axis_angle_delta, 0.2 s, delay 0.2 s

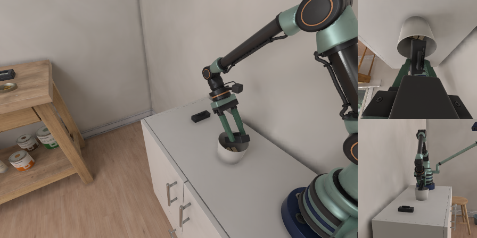R 297 29 118, -65 -6 -76, -4 -99 12, 37. Camera 53 415 518, 66 -41 -63, -52 -85 0

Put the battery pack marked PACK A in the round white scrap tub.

position: 0.0 0.0 -1.1; rotation: 0.97 0.26 0.00 0.2; gripper: 2.8
